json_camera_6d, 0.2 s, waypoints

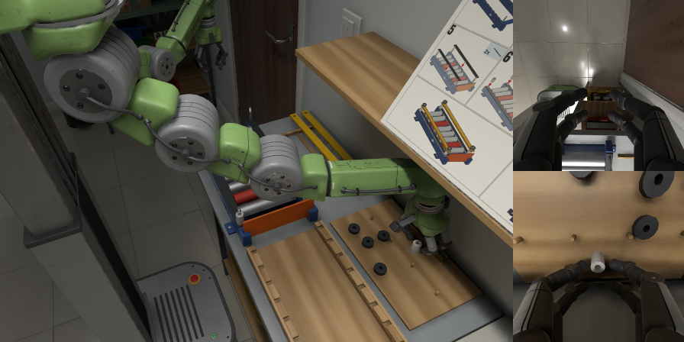R 404 167 907, 25 64 72, -38 -62 69, 31, tips 18 -23 146, 18 24 147, -18 23 147, -18 -23 146. L -162 -389 1380, 4 73 68, 92 -29 25, 31, tips 18 23 147, 18 -23 147, -18 -23 147, -18 23 147. Base. Camera 799, -5 -73 -68
{"right": {"position": [0.404, 0.167, 0.907], "rotation": [-0.889, 0.450, -0.090, -0.382, -0.618, 0.687], "gripper": 0.031, "thumb": [0.018, -0.023, 0.146], "index": [0.018, 0.024, 0.147], "middle": [-0.018, 0.023, 0.147], "ring": [-0.018, -0.023, 0.146]}, "left": {"position": [-0.162, -0.389, 1.380], "rotation": [-0.379, -0.620, 0.687, 0.924, -0.287, 0.251], "gripper": 0.031, "thumb": [0.018, 0.023, 0.147], "index": [0.018, -0.023, 0.147], "middle": [-0.018, -0.023, 0.147], "ring": [-0.018, 0.023, 0.147]}, "base": [0.000, 0.000, 0.000]}

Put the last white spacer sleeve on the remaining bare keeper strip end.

{"right": {"position": [0.404, 0.167, 0.907], "rotation": [-0.889, 0.450, -0.090, -0.382, -0.618, 0.687], "gripper": 0.030, "thumb": [0.018, -0.022, 0.146], "index": [0.018, 0.022, 0.147], "middle": [-0.018, 0.022, 0.147], "ring": [-0.018, -0.022, 0.147]}, "left": {"position": [-0.162, -0.389, 1.380], "rotation": [-0.379, -0.620, 0.687, 0.924, -0.287, 0.251], "gripper": 0.031, "thumb": [0.018, 0.024, 0.147], "index": [0.018, -0.023, 0.147], "middle": [-0.018, -0.023, 0.147], "ring": [-0.018, 0.023, 0.147]}, "base": [0.000, 0.000, 0.000]}
